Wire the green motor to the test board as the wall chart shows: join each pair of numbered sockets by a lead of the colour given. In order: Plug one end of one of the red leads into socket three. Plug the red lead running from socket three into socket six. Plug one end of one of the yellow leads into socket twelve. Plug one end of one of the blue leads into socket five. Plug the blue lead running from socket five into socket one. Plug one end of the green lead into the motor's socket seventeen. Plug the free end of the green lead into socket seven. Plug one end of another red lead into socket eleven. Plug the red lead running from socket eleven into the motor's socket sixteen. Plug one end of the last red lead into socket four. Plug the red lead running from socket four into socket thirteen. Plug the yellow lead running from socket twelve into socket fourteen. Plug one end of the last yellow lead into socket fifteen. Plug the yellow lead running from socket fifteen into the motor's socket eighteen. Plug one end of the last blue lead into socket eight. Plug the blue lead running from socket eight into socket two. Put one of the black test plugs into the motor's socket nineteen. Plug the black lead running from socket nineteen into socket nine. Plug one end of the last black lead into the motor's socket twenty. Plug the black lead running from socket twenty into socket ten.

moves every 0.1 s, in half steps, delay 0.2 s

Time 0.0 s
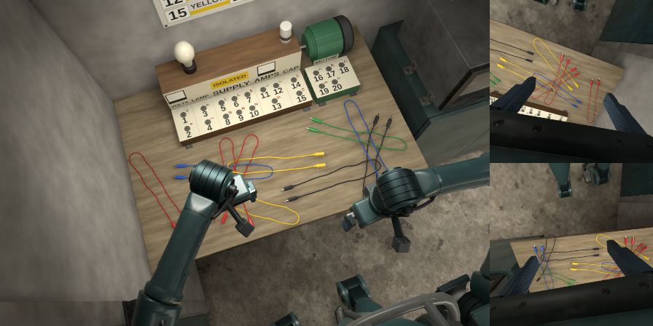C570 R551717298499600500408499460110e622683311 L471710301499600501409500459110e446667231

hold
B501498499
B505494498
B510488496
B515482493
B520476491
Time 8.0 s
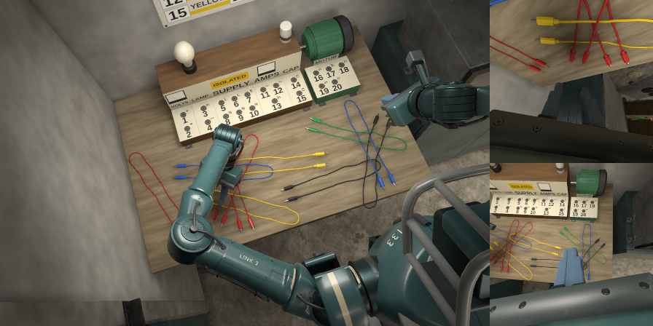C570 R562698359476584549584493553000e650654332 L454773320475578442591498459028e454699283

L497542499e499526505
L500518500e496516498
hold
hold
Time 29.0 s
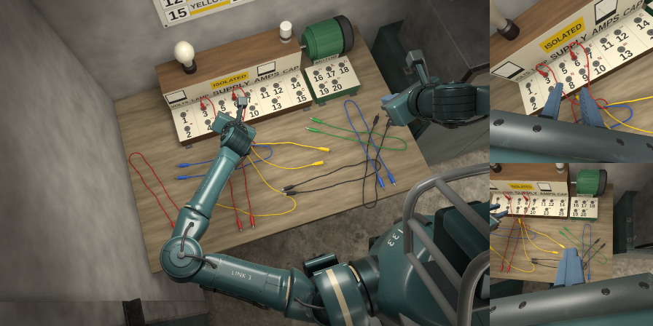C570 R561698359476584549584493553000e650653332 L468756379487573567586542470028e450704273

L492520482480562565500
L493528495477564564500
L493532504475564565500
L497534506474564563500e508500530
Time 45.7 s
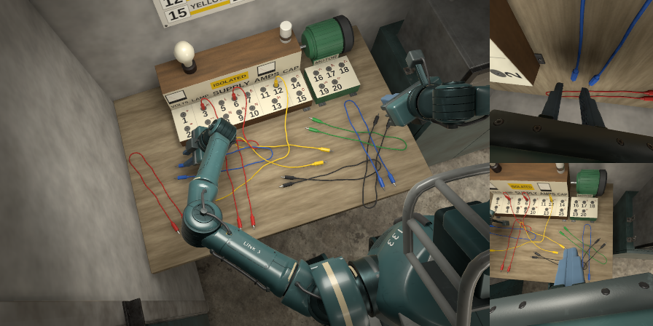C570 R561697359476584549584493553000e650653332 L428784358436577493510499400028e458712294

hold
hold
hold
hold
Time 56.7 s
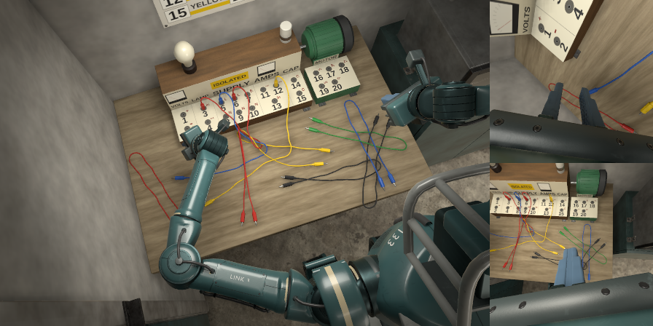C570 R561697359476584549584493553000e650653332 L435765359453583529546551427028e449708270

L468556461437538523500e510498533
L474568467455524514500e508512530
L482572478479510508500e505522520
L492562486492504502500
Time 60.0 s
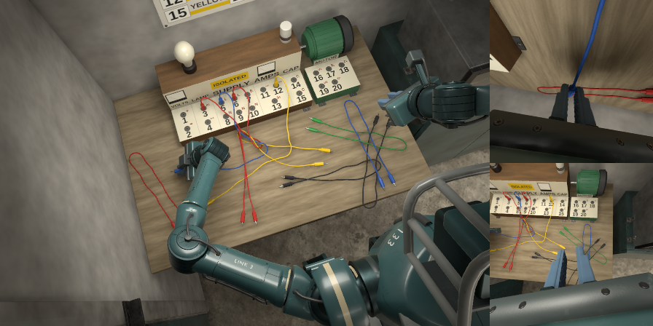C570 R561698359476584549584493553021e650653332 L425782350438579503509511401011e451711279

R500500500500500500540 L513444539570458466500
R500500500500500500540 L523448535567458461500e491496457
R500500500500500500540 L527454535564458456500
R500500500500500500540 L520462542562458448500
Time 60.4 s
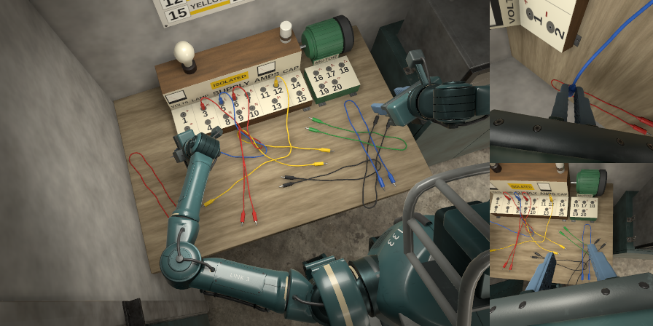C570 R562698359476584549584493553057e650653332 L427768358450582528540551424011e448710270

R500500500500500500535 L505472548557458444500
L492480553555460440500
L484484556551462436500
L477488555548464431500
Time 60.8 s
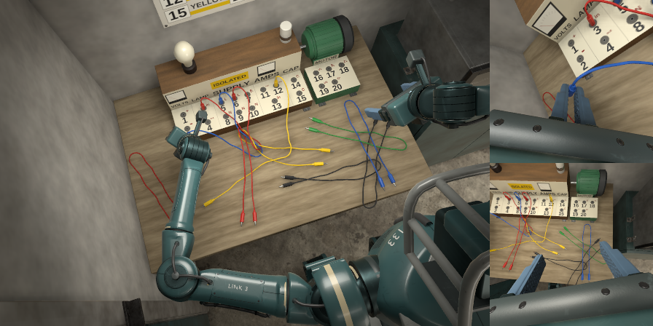C570 R562697359476584549584493553093e650653332 L431760367467579552578554467011e447711264

L473494562542468432500
L473512585530476448500
L477532604517486469500e527526602
L487558589508494486500e531532602
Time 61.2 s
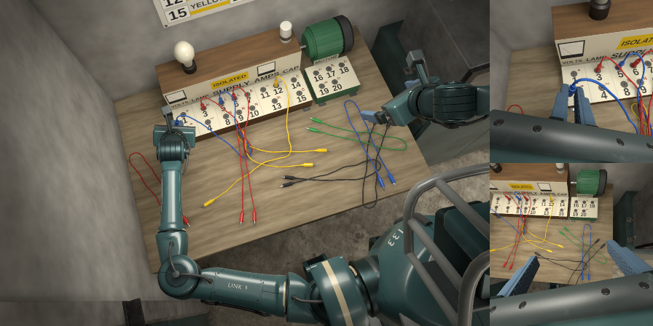C570 R561697359476584549584493553110e650653332 L426757379487569572599515504011e447715266

L491572556
L496564525
L500544507
L501522502
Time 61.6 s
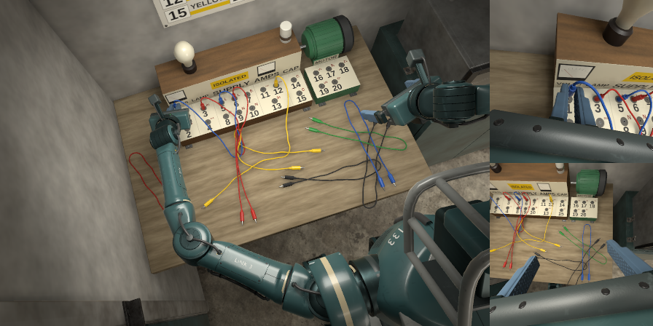C570 R562697359476584549584493553110e650653332 L423767396492564577599499511011e453721285

hold
L500502500
hold
hold
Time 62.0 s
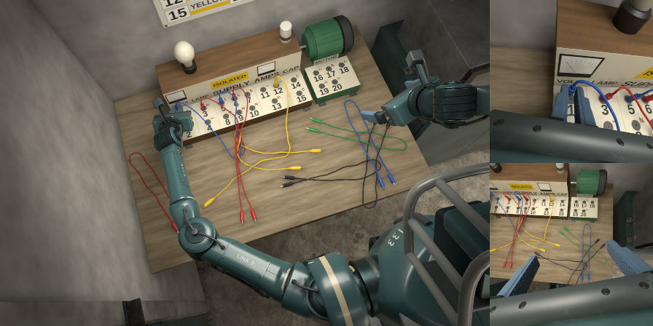C570 R562697359476584549584493553110e650653332 L422773397492564577599499511011e455725287

hold
L506508499
L513514499
L511518498
L504516500
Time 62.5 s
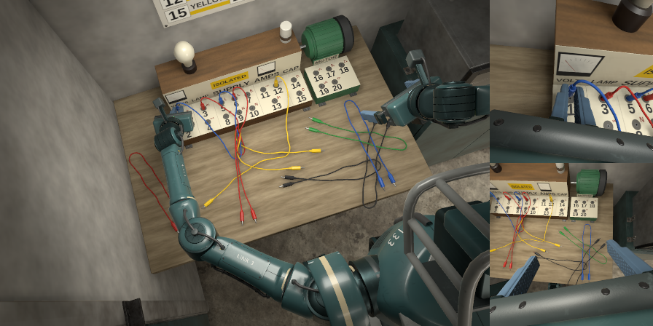C570 R562697359476584549584493553110e650653332 L423774397492564576599500511011e455725287

L500518500
L500518500
L499516498
hold
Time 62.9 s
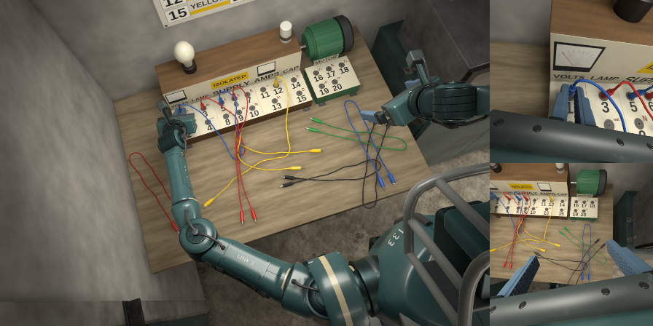C570 R562697359476584549584493553110e650653332 L424777397492563577599500511011e455726286

hold
L499506498
L499508498
L501518497495500499500
L502528496493500500500
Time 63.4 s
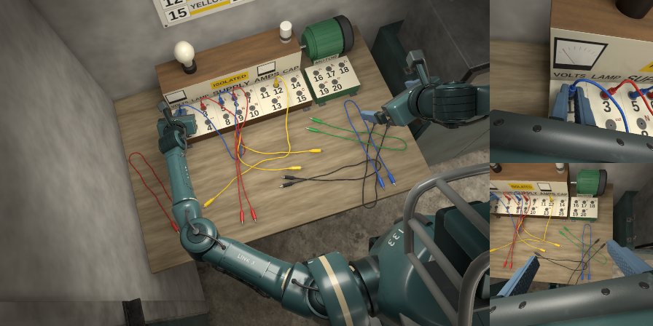C570 R562697359476584549584493553110e650653332 L424778397492563577599500511011e455727287

L501538495490500499500
L503546494490502499500
L503540494496502498500
L502538492497502499500
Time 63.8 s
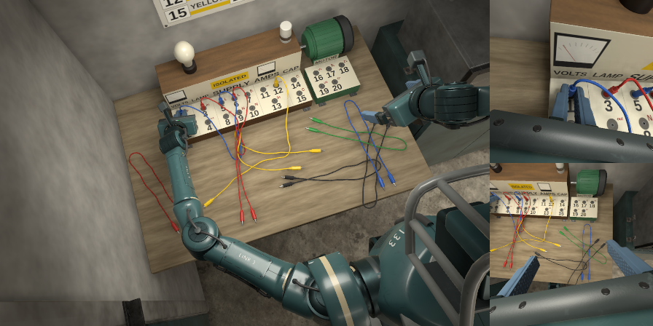C570 R562697358476584549584493553110e650653332 L424780397492564576599500511011e456727288

L501538495487502498500
L502538496476502498500
L502538496480500498500
L501532495495500499500
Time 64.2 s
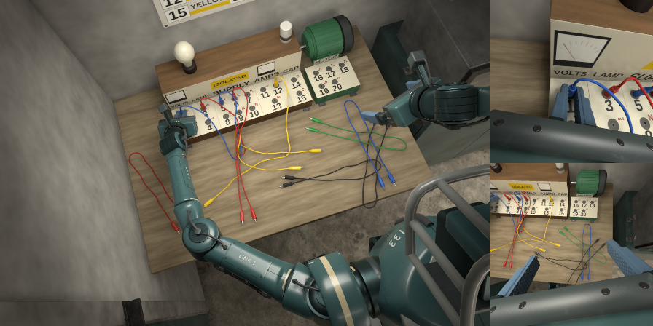C570 R562697358476584549584493553110e650653333 L424780397492564576599500511011e456729287

L501518497502500499500
L500502500503500501500
L500498500
L500498500502500499500
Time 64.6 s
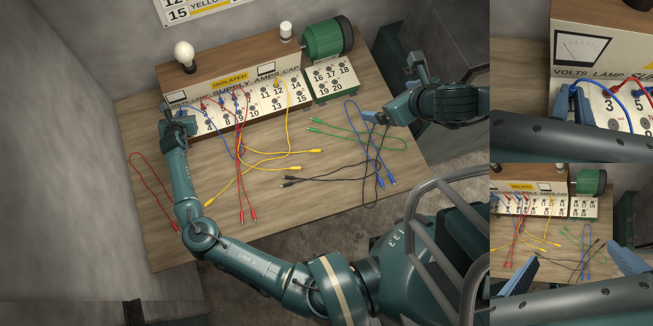C570 R562697358476584549584493553110e650653332 L424780397492564576599500511011e456728288

hold
hold
hold
hold
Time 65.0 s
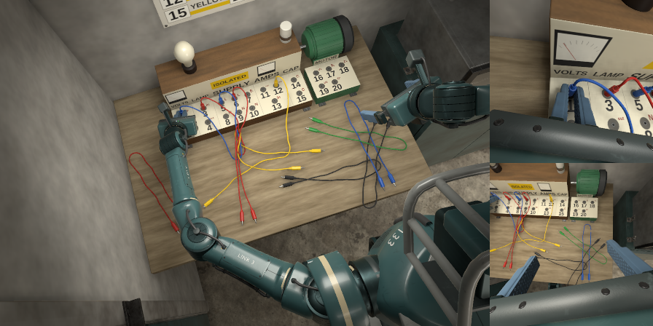C570 R561697359476584549584493553110e650653332 L424780397492564576599499511011e455728287

hold
L500496500
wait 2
L500498500500500500510
L503500501500500500513
L503504498
L502504496
L499492487
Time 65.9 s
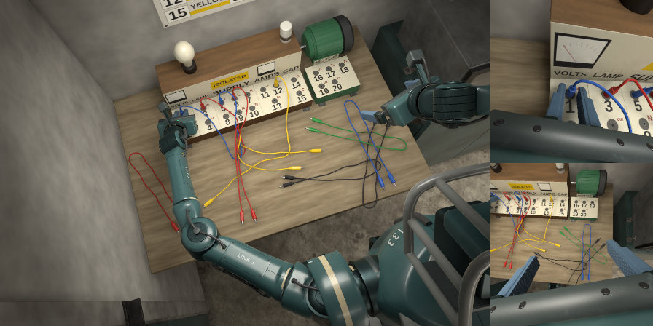C570 R562697359476584549584493553110e650653332 L424780397492564576599499511024e455727287

L503476473
L506450450497500499500
L510426434493500500504
L521414432488500500500
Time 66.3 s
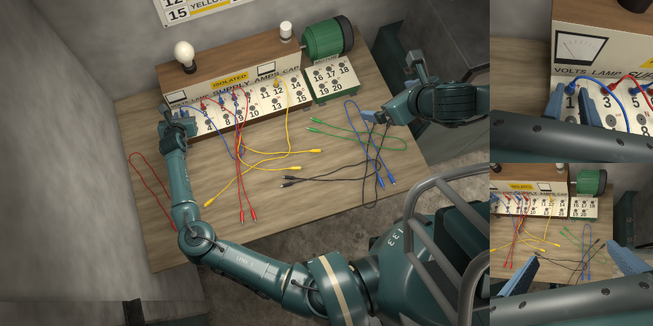C570 R561698359476584549584493553110e650653332 L425779395492564576599499511024e453726283

L540414442485502502500
L568438463483508510500
L591468482485516522500
L603496498484526537500
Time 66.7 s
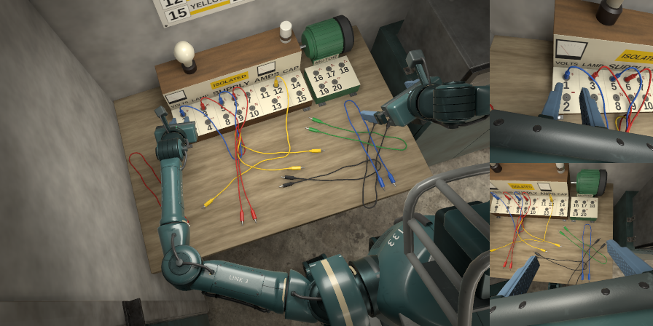C570 R561697359476584549584493553110e650653332 L428764383491568573599500512028e448715269

L603508507482534549500e508480534
L602512508478540557500
L597512508475542556500
L593512509472544555500
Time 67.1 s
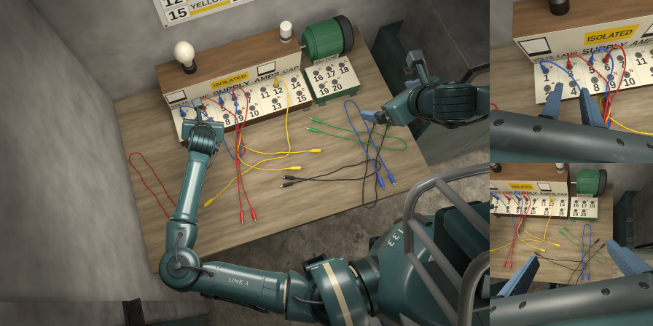C570 R561697359476584549584493553110e650653332 L450758380485574565596526493028e448711270

L594514510471544554500
L597512511470544552500e541470583
L594510510466544550500
L594510510465544548500
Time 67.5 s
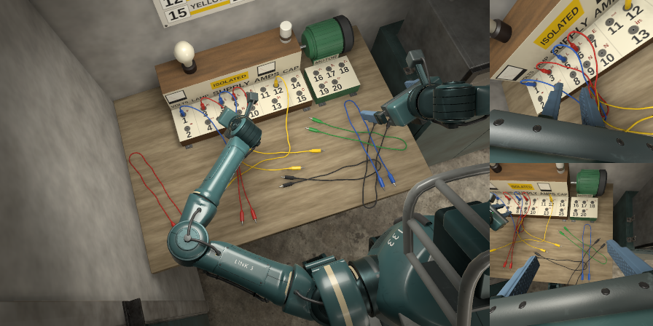C570 R561697359476584549584493553110e650653332 L470761382472577557571556458028e453707284

L597510511463544547500
L597510511462544545500
L596510514460544542500
L598512513459544540500
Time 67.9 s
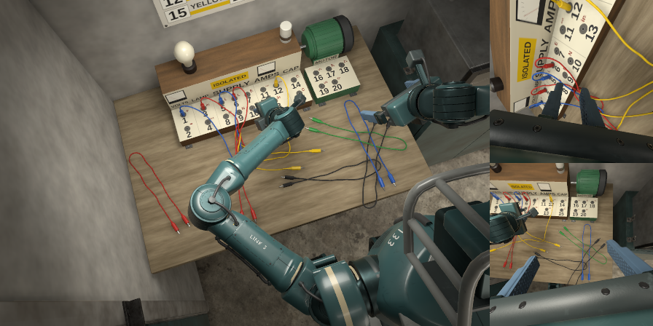C570 R561697359476584549584493553110e650653332 L490763385461579548530560426028e465701303

L598512513456544539500
L598514513454542536500
L600520514456540532500
L600540514460536528500
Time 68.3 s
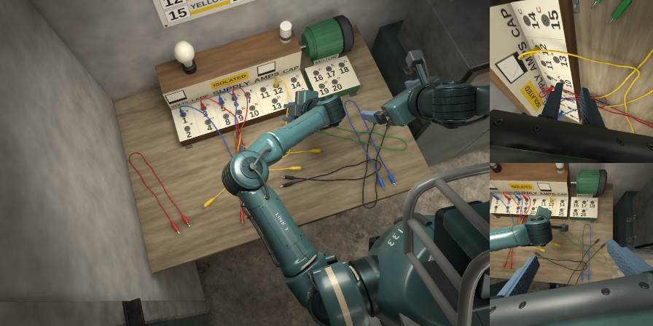C570 R561697359476584549584493553110e650653332 L508765387452579539493540409028e486698319

L594560510468528521500
L570574508481516511500
L541574504493506504500
L517558502500502500500
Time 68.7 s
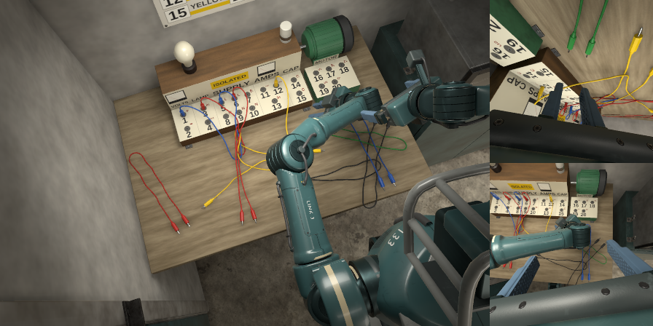C570 R562697359476584549584493553110e650653332 L531773391442577528460503408028e510704329

L507538500
L503518501
L500506500
hold
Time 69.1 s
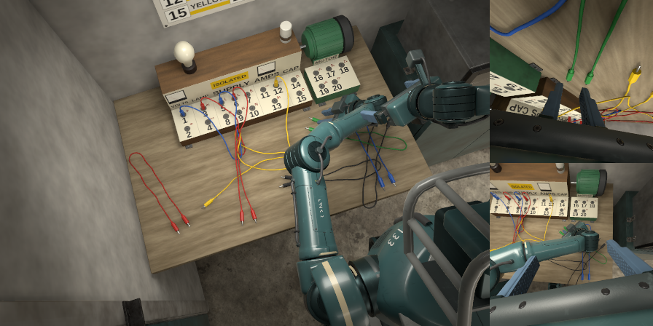C570 R561697359476584549584493553110e650653332 L537785391442577527458499409028e518713331

hold
hold
hold
L494514506
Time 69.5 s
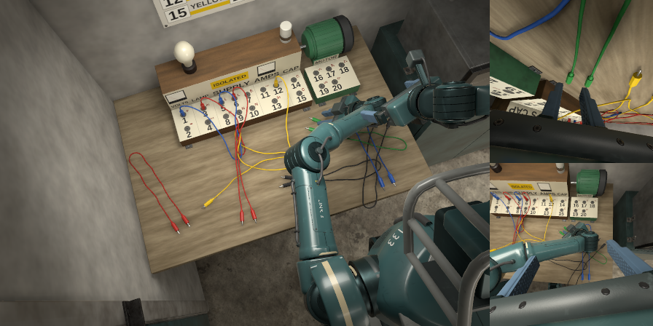C570 R561697359476584549584493553110e650653332 L537786391442577527458500409028e518714331

L488528511500502500500
L486534512
L490530510
L494524506
L498516504
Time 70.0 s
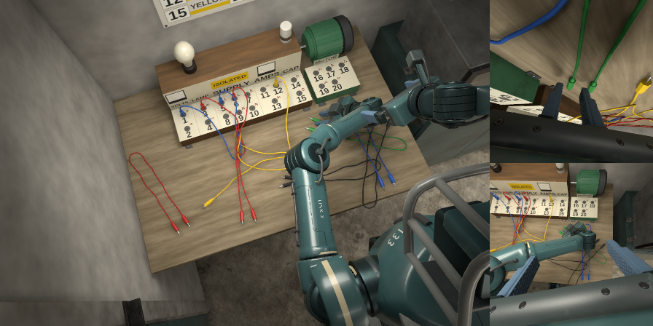C570 R561697359476584549584493553110e650653332 L535791393442577527457500410028e518717331

hold
L498506501500502500500
hold
L500506500500500500472
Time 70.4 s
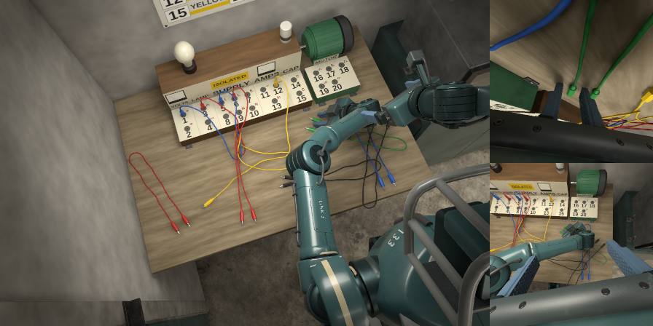C570 R562697358476584549584493553110e650653332 L534794394442577528457500410028e519719331

hold
hold
hold
hold
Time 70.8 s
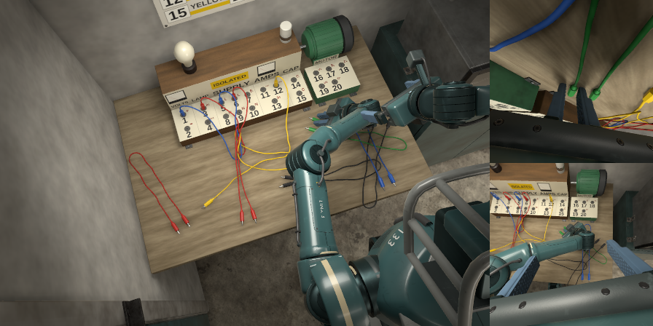C570 R562697359476584549584493553110e650653332 L534794394442576529456500410014e519719331

hold
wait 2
L502486499
L506464499502498499500
L512432500513488495500
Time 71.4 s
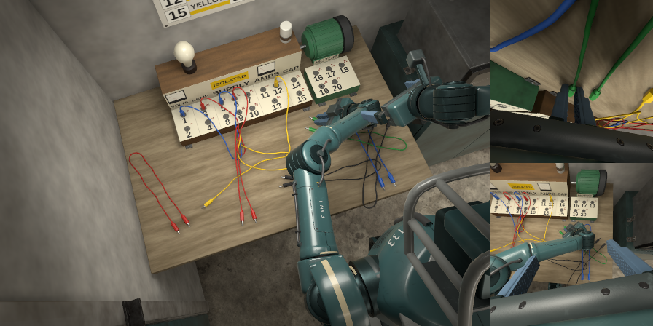C570 R562697359476584549584493553110e650653332 L534794394442576529456500410011e519719331

L514414501527478487500
L513418506543462475500
L511434512554452466500
L516446516558446460500
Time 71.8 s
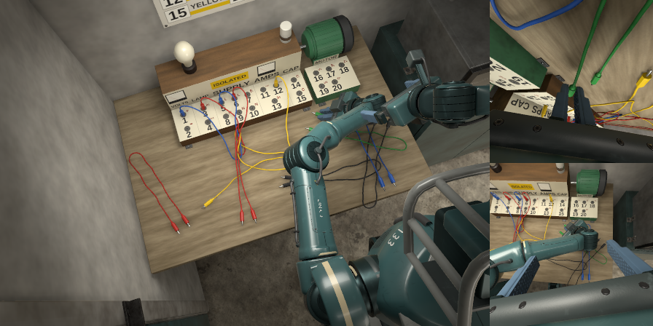C570 R562697359476584549584493553110e650653332 L536782394443576531464511407011e516711331

L524450521558446457500
L533458520556446454500
L535464521554446453500
L535468524553446448500
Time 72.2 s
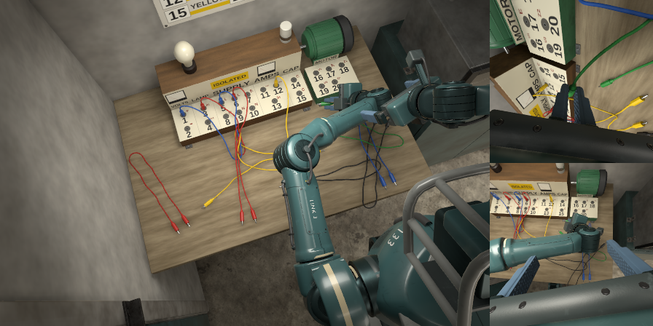C570 R561697359476584549584493553110e650653332 L540769397451576543507553415011e511705329

L532474528552446447500
L523476535549446441500
L512480541547448441500
L501482546546450439500
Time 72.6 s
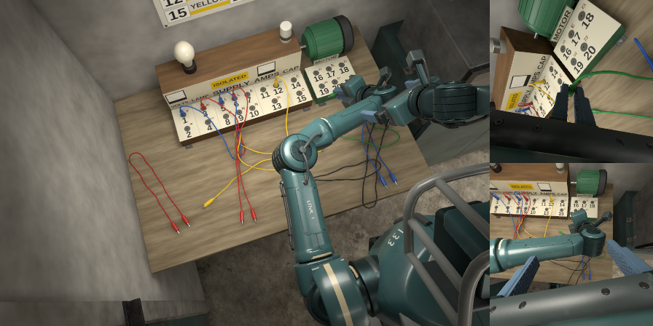C570 R562697359476584549584493553110e650653332 L547762402459573555557567453011e510706329

L494486545542450436500e480522498
L488488546540452433500e475526496
L484494553536454435500e479532496
L483512579528466449500e510540501
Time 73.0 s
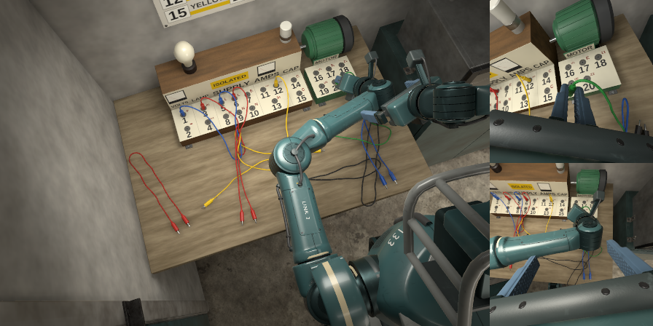C570 R561697359476584549584493553110e650653332 L548758411469569565591541500011e507710329

L485532601518478467500e551542508
L492556586509490483500
L498570552
L500564523
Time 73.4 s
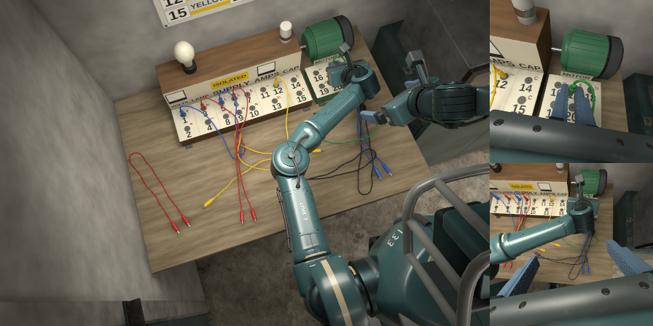C570 R561697359476584549584493553110e650653332 L544761427477565572596503529011e510718330

L501542509
L501522502
hold
L502502499
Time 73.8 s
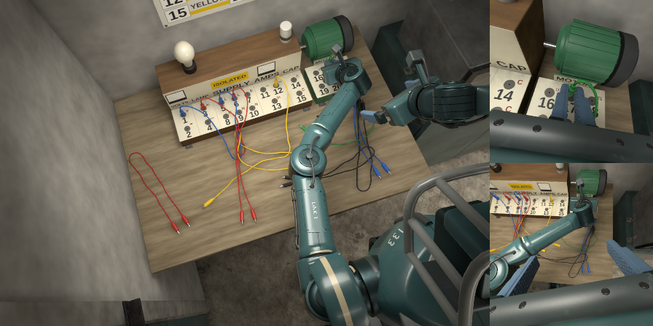C570 R561698359476584549584493553110e650653333 L544773434477565573595500530011e519726330

hold
hold
hold
hold
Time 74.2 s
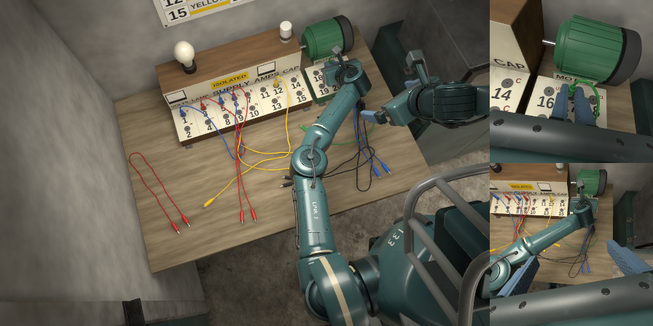C570 R561697359476584549584493553110e650653333 L544774434477565573595500530011e519726330

L500502500
hold
hold
hold
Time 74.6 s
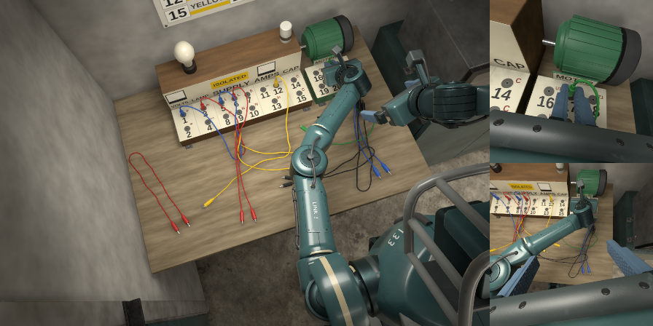C570 R561697359476584549584493553110e650653333 L544774434477565573595500530011e519726330

L504502507
L510504513
L508504509
L502504503
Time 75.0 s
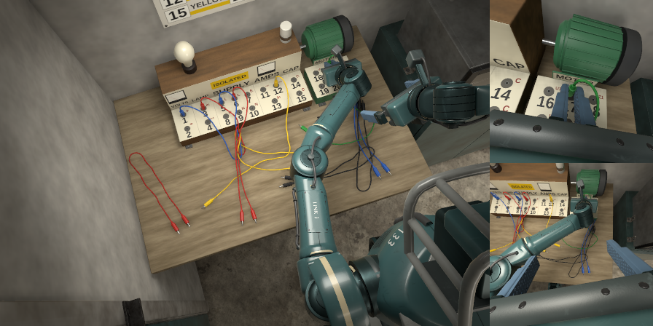C570 R561697359476584549584493553110e650653333 L544774434477565573595500530011e520726330

L498508501
L500514500
L500518500
L500520500
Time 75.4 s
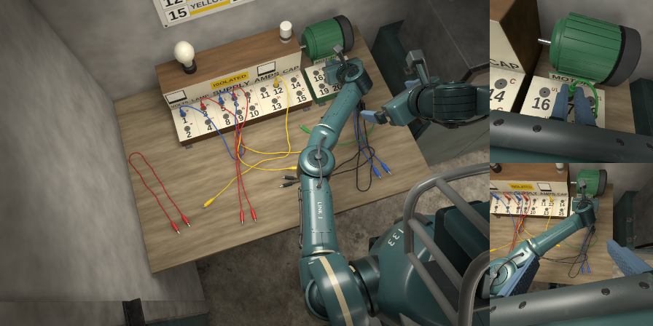C570 R561697359476584549584493553110e650653333 L545775436477565573596500530011e524727330

L500514500
L500510500500500500500
L500506500
hold
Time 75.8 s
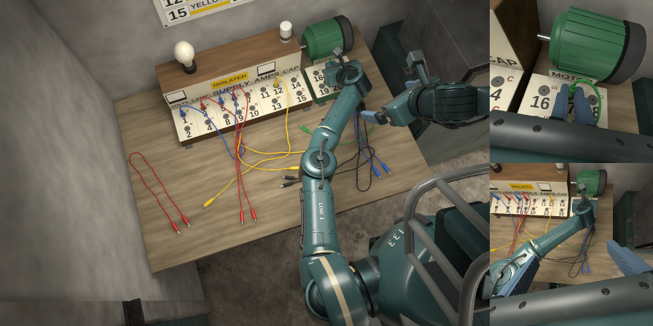C570 R562697358476584549584493553110e650653333 L545778436477564573596500530011e525729330

L500506500
L500514500497500499500
L499522498496498498500
L497530499494498497500
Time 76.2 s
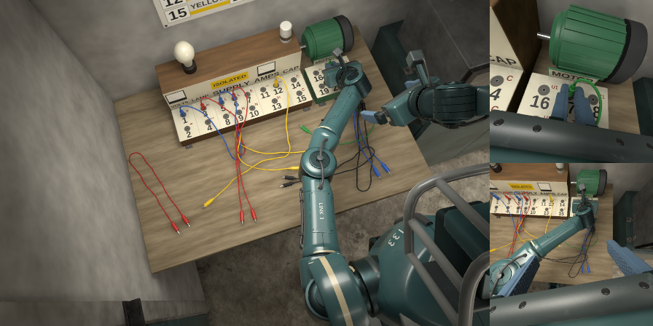C570 R562697359476584549584493553110e650653333 L545778436477564573596500530011e525729330

L497536499
L498530497500500500500
L498528497503500501500
L497528499489500497500
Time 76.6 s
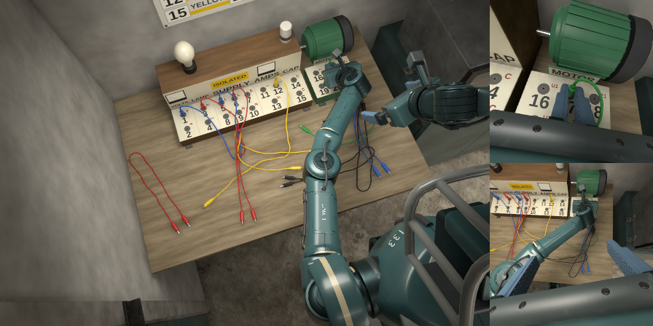C570 R562697358476584549584493553110e650653333 L545780436477564573595500530011e527730330

L497526502478498494500
L497526499485498495500
L498524497499500498500
L498512497504502500500
